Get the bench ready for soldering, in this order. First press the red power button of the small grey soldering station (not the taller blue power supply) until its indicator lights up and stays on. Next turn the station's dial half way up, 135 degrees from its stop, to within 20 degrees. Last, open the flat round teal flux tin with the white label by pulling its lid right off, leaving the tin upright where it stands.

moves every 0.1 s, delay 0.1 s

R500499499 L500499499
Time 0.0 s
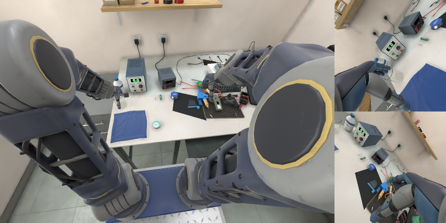C552 R550596357500600500488500599081t513490603i518589604m503590605r489590602e536517260 L441621366500600500512500401080t513510603i518411604m503411605r489410602e458519283

Rm500499500
Ri498500500m500484499r500491501
Ri496500500m500463488r500464495
Ri496500500m501454468r502447472
Ri497500500m502466463r502458456
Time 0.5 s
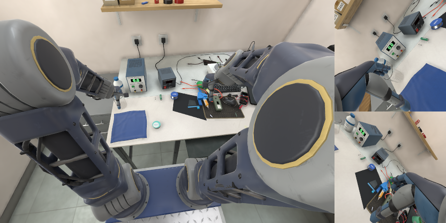C552 R550596357500600500488500599068t513490603i514589604m504551592r489552595e536517260 L441621366500600500512500401080t513510603i518411604m503411605r489410602e458519283

Rr502482465
Rr501497483
Rm500499494r500499494
Rm500500496r500500495
R499499500
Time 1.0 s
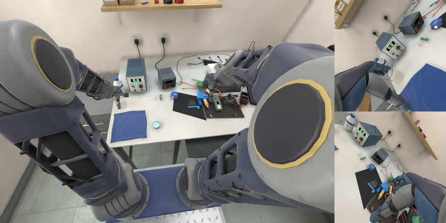C552 R550596357500600500488500599061t513489603i513589604m505537563r492533557e536517260 L441621366500600500512500401080t513510603i518411604m503411605r489410602e458519283

R496499506501502502500
R491500516503505504500
R484501527505509507500
R478502537506513510500
R472504545507516513500
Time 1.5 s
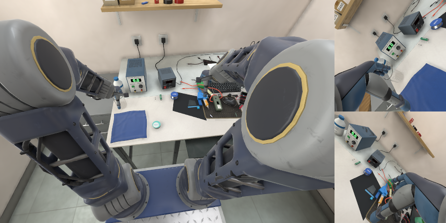C552 R543597369491599506501494600061t513489603i513589604m505537563r491534555e536516269 L441621366500600500512500401080t513510603i518411604m503411605r489410602e458519283

R468508550507519516500
R465513551507523519500
R464519549506526521500e495507550
R465524545504529523500
R468529539501531524500
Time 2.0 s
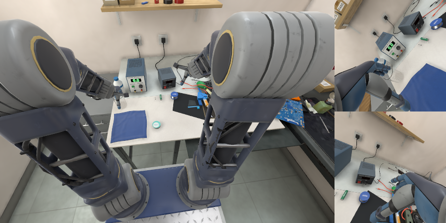C552 R524606396464590526546493588061t513489603i513589604m505537563r491534555e533519294 L441621366500600500512500401080t513510603i518411604m503411605r489410602e458519283

R468534531499531523500e499517550
R472538521497532522500e500520547
R477539512494531520500e502521542
R480538504493528517500e501520537
R484534498492525513500e501519531
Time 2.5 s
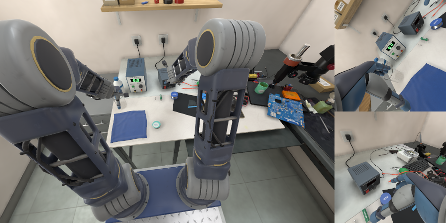C552 R510626407453576544584524549061t513489603i513589604m505537563r491534555e533529317 L441621366500600500512500401080t513510603i518411604m503411605r489410602e458519283

R486528494493520510500e501516524
R490521493494515507500e501513518
R494513495496509504500e500508511
R497505497498504502500e500504505
hold
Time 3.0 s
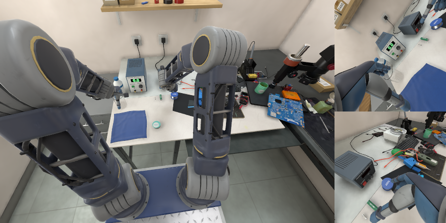C552 R505636405455575549589537524061t513489603i513589604m505537563r491534555e534535325 L441621366500600500512500401080t513510603i518411604m503411605r489410602e458519283

hold
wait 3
R501498499
hold
hold
R499503502t500502501i500498501
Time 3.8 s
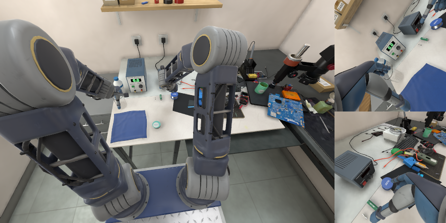C552 R505635405455575549589538525061t513489603i513589604m505537563r491534555e534535325 L441621366500600500512500401080t513510603i518411604m503411605r489410602e458519283

R498507506t500512501i500489501
R497510510
R496512512t500512500i500487500
R496513513t500511500i500488500
R497513512t500512500i500487500
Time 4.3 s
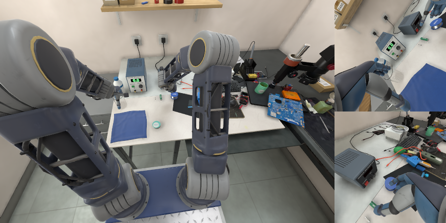C552 R504641411455575548589538525037t513505605i513572605m505537563r491534555e533540332 L441621366500600500512500401080t513510603i518411604m503411605r489410602e458519283

R497513512t500502500i500498500
R496513513t500509499i500492499m500500499r500500499
R496513513t500502500i500496500m500500499r500501500
R496513513t500503500m501500500r500500501
R496513513t500502500i500498500m500500501r500500501
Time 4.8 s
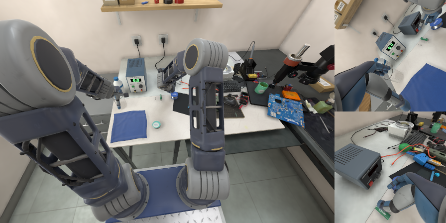C552 R501649418455575548589538525024t513513604i513562605m505537562r491534555e531548339 L441621366500600500512500401080t513510603i518411604m503411605r489410602e458519283

R497512513t501514497i501486497m500500499r500500498
R498509510t500502500i499500500m499500500r500500499
R498506506i500504501
R498503502t499495501m500500501r500500501
hold
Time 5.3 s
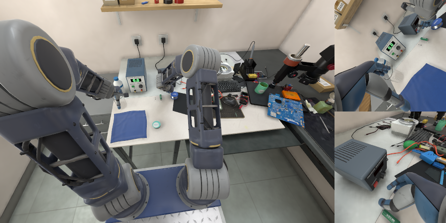C552 R500654423455575548589538524020t513517604i513561605m505537562r492534555e530553343 L441621366500600500512500401080t513510603i518411604m503411605r489410602e458519283

hold
hold
R497503506
R494506512
R492506514
R493504514
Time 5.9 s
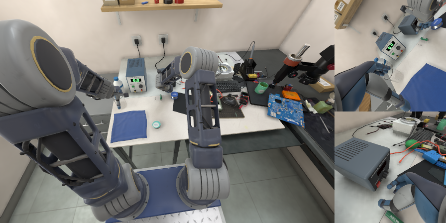C552 R498656426455575548589537525020t512516604i513562605m505536562r491534555e529557346 L441621366500600500512500401080t513510603i518411604m503411605r489410602e458519283

R496502511
R498500508
R499499505
R499499503
hold
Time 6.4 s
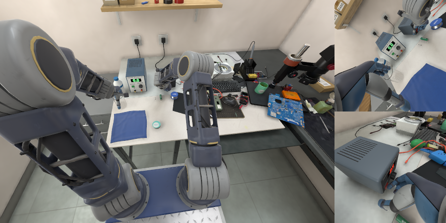C552 R497657431455575548589537524020t512516604i513562605m505536562r491534555e528561348 L441621366500600500512500401080t513510603i518411604m503411605r489410602e458519283

R500498500
R502498493
R504499486
R507498484502500495500
R508498487503500490500
